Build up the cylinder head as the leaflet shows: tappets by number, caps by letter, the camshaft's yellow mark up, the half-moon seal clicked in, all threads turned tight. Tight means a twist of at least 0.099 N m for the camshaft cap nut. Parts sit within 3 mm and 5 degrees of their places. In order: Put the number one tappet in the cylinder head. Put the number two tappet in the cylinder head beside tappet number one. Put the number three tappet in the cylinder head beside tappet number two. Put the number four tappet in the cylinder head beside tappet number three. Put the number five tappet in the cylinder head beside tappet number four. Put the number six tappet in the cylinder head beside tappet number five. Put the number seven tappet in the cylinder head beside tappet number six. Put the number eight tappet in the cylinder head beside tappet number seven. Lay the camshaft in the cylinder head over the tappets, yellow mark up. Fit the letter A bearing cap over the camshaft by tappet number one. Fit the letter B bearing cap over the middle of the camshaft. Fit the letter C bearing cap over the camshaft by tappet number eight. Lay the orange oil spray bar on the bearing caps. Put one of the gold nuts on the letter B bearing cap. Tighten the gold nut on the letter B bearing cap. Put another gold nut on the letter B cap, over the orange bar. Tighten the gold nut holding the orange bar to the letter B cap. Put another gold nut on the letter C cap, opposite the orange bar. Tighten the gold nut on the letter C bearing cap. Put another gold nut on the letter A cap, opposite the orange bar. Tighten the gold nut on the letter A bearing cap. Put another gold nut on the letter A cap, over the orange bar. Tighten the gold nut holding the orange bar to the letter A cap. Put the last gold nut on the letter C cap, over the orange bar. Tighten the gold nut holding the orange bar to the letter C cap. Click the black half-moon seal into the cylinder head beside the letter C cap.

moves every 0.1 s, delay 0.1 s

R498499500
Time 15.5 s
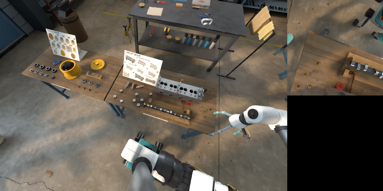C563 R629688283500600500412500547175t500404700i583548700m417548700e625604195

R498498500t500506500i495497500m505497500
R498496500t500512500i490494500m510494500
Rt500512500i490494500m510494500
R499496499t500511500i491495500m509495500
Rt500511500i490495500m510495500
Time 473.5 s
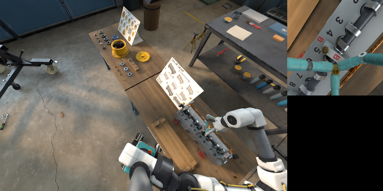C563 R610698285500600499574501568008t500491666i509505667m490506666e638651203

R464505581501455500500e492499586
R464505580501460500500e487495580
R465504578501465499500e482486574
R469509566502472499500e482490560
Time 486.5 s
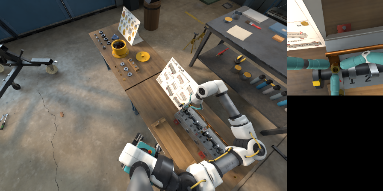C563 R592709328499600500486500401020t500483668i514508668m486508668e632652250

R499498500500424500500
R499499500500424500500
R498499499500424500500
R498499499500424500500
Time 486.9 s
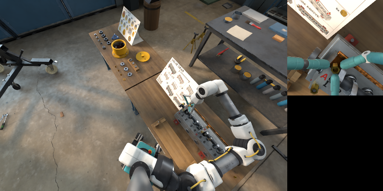C563 R592709328500600500566500425020t500483668i514508668m486508668e632652251

R498499499500424500500e501498497
R499499500500424500500
R499499500501424500500
R499498500500423500500
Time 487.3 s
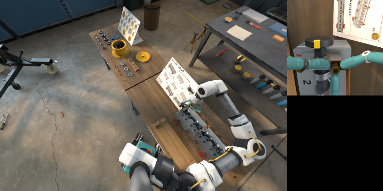C563 R592709328500600500599500511020t500483668i514508668m486508668e632652251

R499499499500423500500
R498498500500427499500
R498499500500448500500
R498499499500471500500
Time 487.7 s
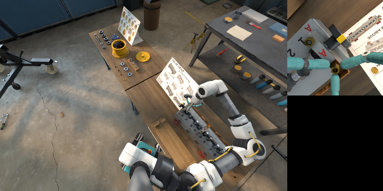C563 R592709328500600500558500581020t500483668i514508668m486508668e632652250

R499499499500489500500
hold
hold
hold
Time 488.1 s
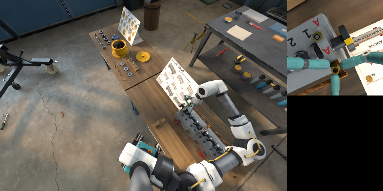C563 R592709328500600500544500590020t500483668i514508668m486508668e632653251

R498500500500506500500t500505500i496497500m504498500
R498501500500514500500
R498501500500534500500t500505500i496497500m504498500
R499501500500553500500t500505500i496497500m501500500
R499500499500568500500t500501499i499500499m501499499e501499498
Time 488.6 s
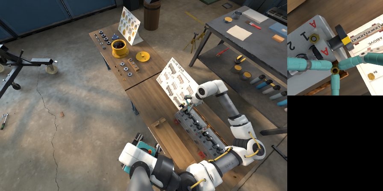C563 R592710328500600500556500583012t500488668i511506668m489507668e632653251

R499500499500574500500t500504497i496498497m504497497
R499500499500576500500t500506495i492496495m508494495
R499499499500576500500t500508495i490495494m509494495
R498499499500576500500
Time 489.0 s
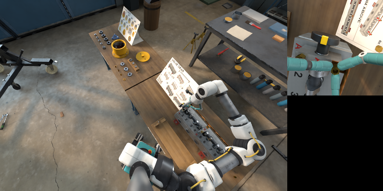C563 R592710328500600500598500520010t500489667i510506667m490506666e632652250

R498499499500576500500
R498499499500576500500
R498499499500577500500t500506497e501499498
R498499499500577500500
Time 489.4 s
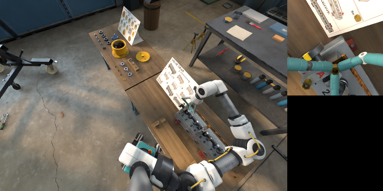C563 R592710328500600500579500439009t500490666i510506667m490505666e632653250

R498499499500577500500
R498499499501576500500
R498499499500576500500
R498499499500576500500
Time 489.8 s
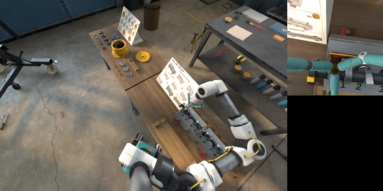C563 R592710328500600500516500401009t500490666i510506667m490505666e632652250

R498499499500576500500
R498499500500576500500i491494495m509497496e501498497
R498499500500576500500
R498499500500577500500
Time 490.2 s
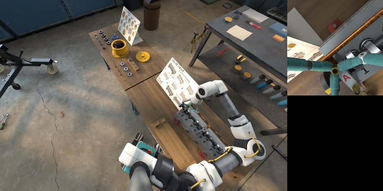C563 R592710328499600500428500430009t500490667i509506667m490505666e632653250

R498499500500577500500
R498499500500577500500
R498499500500576500500
R498499500500576500500
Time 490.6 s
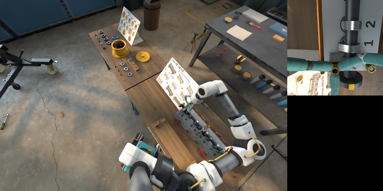C563 R592710328499600501400499509009t500490667i509506667m490505666e632653250

R498499500499572500500
R498499500499553500500
hold
hold
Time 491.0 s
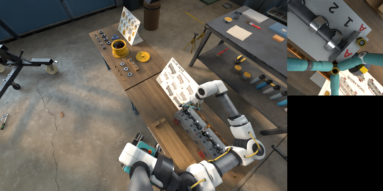C563 R592710328500600501431499573009t500490667i509505667m490505666e632653251

Rm510498496
hold
hold
R498497500500495499500t500503498i496497497m505499498
R498496500500486499500t500499500i499500500m500499500
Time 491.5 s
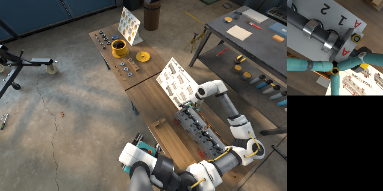C563 R592710328499600500444500583009t500490667i509505667m490506667e632654251

R498496500500466499500i501500500m499500500e501496498
R498496500500447500500t500499500i502501500m498501500
R499497499500433500500t500499500i502501500m498502500
R499498499500426500500t500498500i503502500m498502500
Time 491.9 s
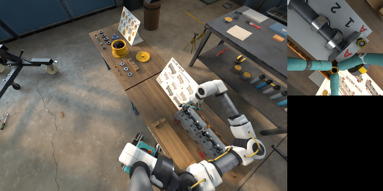C563 R592709328500600500422500563012t500487667i510506667m489506667e632652251

R499499500500424500500t500497499m498501500
R498499500500424499500
R498499500500424499500i501501500
R498499499500424499500t500499501
